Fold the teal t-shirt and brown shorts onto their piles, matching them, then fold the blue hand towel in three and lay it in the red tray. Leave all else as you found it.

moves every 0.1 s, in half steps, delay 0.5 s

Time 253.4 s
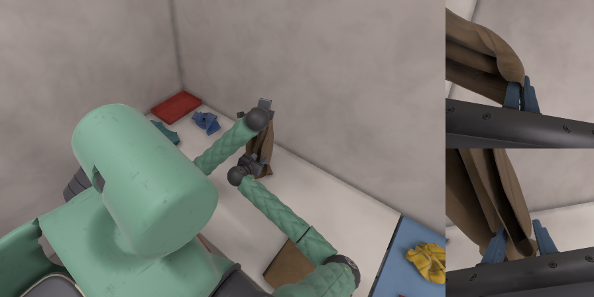C547 R545725450557529577580500440042e596719314 L547666469532542585515409540004e445735415

hold
hold
hold
R500498497500500500486
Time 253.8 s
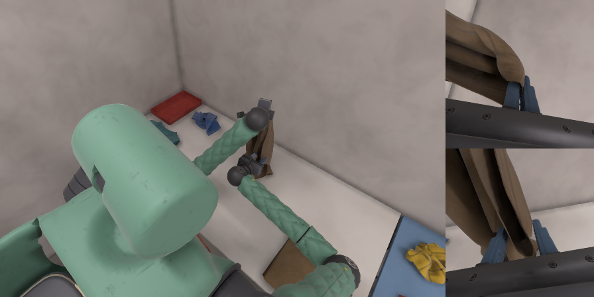C547 R545725450557529577580500440042e596719314 L547666469532542585515409540004e445735415

hold
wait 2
R500496497500500500490
R500496497500500500490
R500496497500500500496
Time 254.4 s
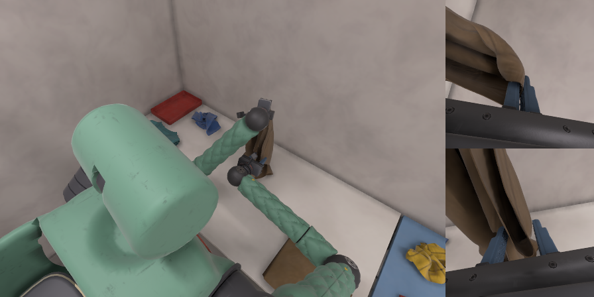C547 R545725450557529577580500440042e596719314 L547666469532542585515409540004e445735415

hold
hold
hold
hold
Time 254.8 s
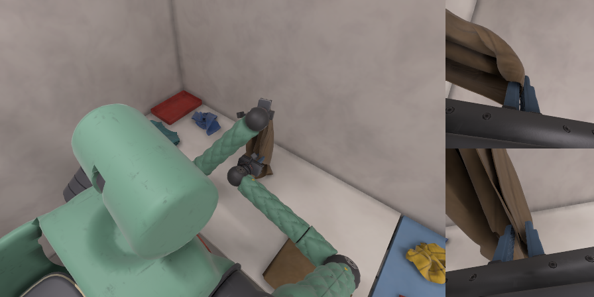C547 R545725450557529577580500440018e596719314 L547666469532542585515409540004e445735415

hold
hold
hold
hold
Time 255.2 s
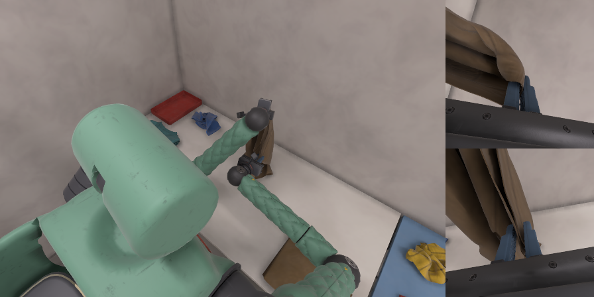C547 R545725450557529577580500440014e596719314 L547666469532542585515409540004e445735415

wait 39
R500496497500500500493
R500496497500500500493
R500496497500500500493
R499498496501500499495
hold
R500496497500500500500
hold
hold
hold
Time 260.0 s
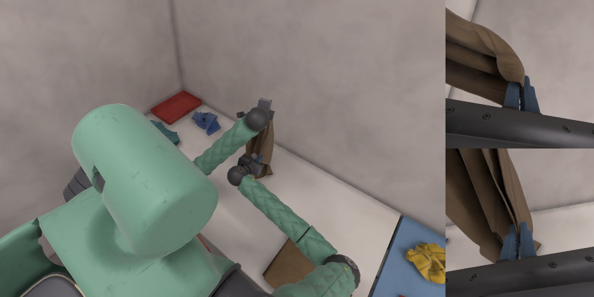C547 R545725450557529576580500440003e596719314 L547666469532542585515409540004e445735415

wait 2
R510490490496498493500 L497492500508502497500e497512486
R520480483490494487500 L493490504515506493500e490526468
R531470477486490480500 L487488510521510490500e464526474
R536464474481490476500 L485484513527510487500
R538456478478488473500e555440495 L482484516531512485500
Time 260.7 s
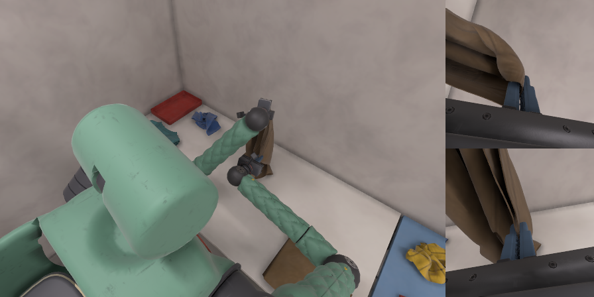C547 R545725450557529577580499440003e595719314 L547666469532542585515409540004e445735415

R535454481478488473500e554436499 L482484516531512485500
R532450484478488473500e550436501 L480482517531514485500
R529450487478488473500e542438502 L482484516529514484500e411490517
R530446490478488473500e542434502 L482484516527516484500e408484520
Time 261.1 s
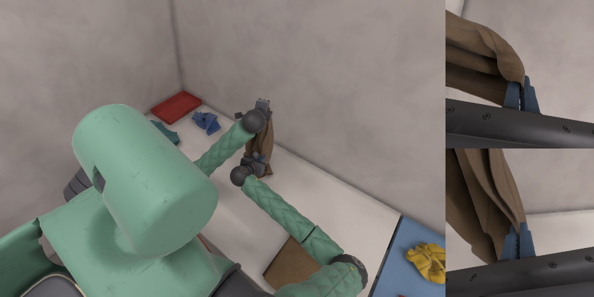C547 R548722447557529577582488444003e601714312 L545665471538533587512406530004e441740411

R525442491477486475500e541430504 L482484516524522481500e417486511
R524438493477486478500e541428504 L482486516521524481500e428492503
R525432494477484478500e540422502 L480486517522524483500
R525430497477484478500e535420504 L480486517522522483500e434482508
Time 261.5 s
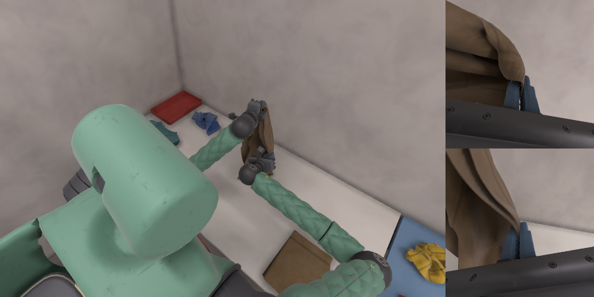C547 R556712443556531577582464455003e613701311 L541662475548509587504400508004e424742411

R525430500477484478500e531418505 L482484516521522481500e438476515
R521428501476484476500e527418509 L482484516521524481500e451480511
R518430504477486478500e523420511 L480484514520524483500e466488503
R516432507478484476500e519422510 L480486514513522490500e468482513
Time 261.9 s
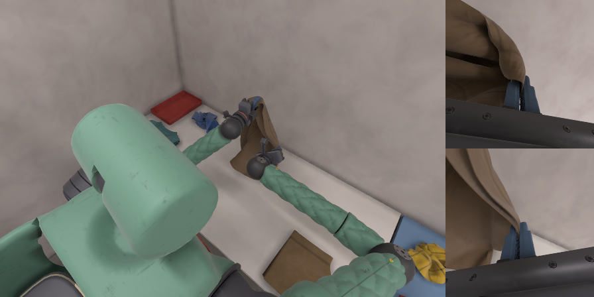C547 R562700442554533577577442472003e622686311 L537659479560488579491401492004e404739413

R513432510478482476500e516422510 L483486514507518496500e464466529
R512428511480482478500e513420510 L483484514503516500500e453444546
R509430511480482478500 L483482514499516504500
R509432511480480478500 L482478516497516506500e450424555
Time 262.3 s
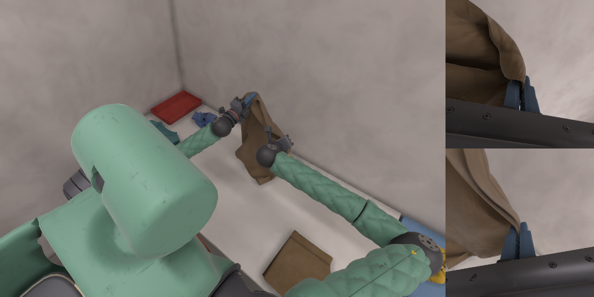C547 R567685442550538577567426493003e629668312 L533657484569468564475405480004e389734415

R509428514478480479500 L482478516497516506500e451418553
R509430514478480479500 L482476513497516506500e457422547
R507432515481480479500 L483474512497514506500e464426543
R506448511486486483500 L489480509499512504500
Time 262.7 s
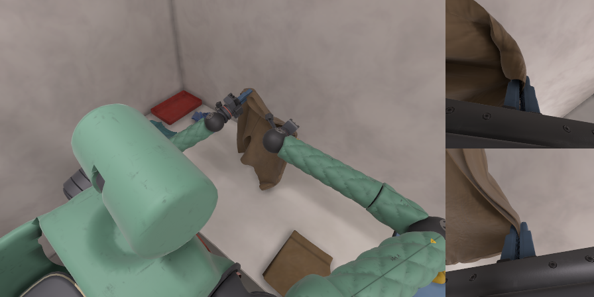C547 R570671445548543577553416513003e633650314 L529655488576461551468408479004e378726421

R504460507490490487500 L492482506500508503500
R504478501 L496490501
R504492496499500499500
hold
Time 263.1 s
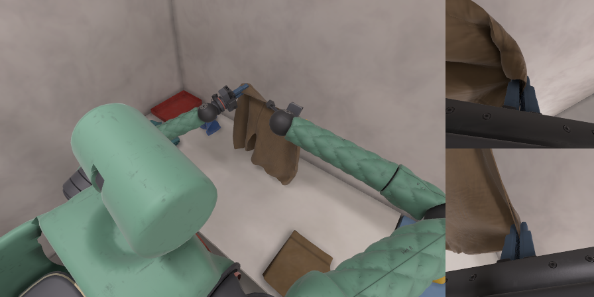C547 R572656449543548576535413534003e635632315 L525651492584466543470406485004e364708432

hold
hold
L496496499
hold
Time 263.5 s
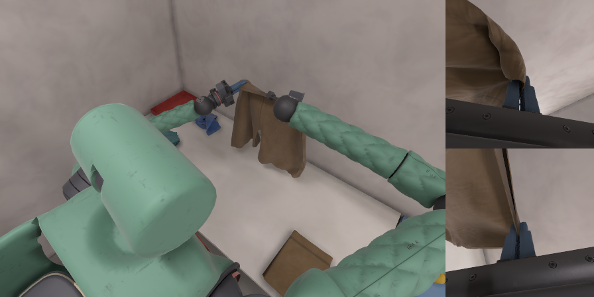C547 R572648452541550576524413544003e634623316 L524648494587469538471405488004e360699436

hold
hold
hold
hold
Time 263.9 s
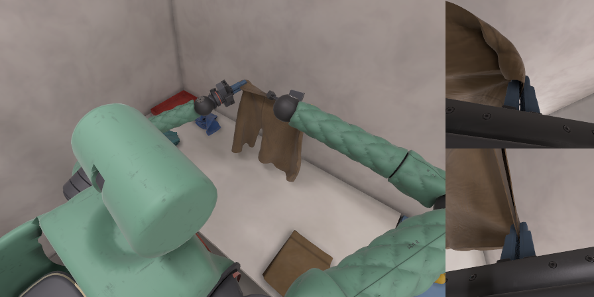C547 R572648452542550576524414544003e634623316 L524648494587469538471405487004e360699436

hold
hold
hold
hold
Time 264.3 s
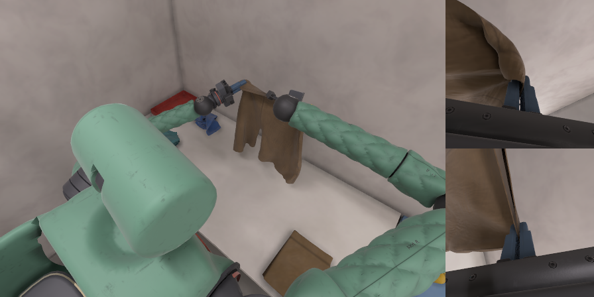C547 R572648452542550576524414544003e634623316 L524648494587469538471405487004e360699436

hold
hold
hold
hold
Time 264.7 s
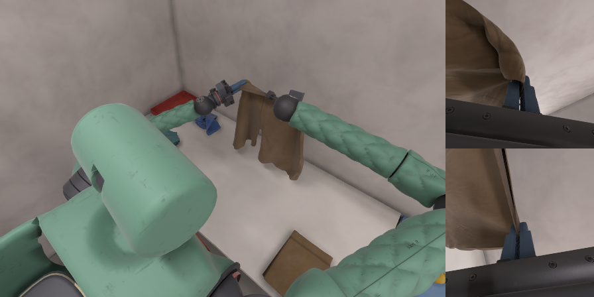C547 R572648452542550576524414544003e634623316 L524648494587469538471405487004e360699436

hold
hold
hold
hold
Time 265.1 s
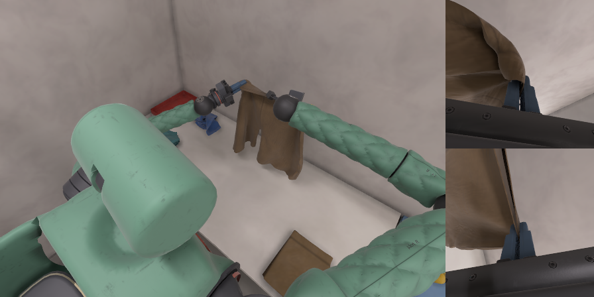C547 R572648452542550576524414544003e634623316 L524648494587469538471405487004e360699436

hold
hold
hold
hold
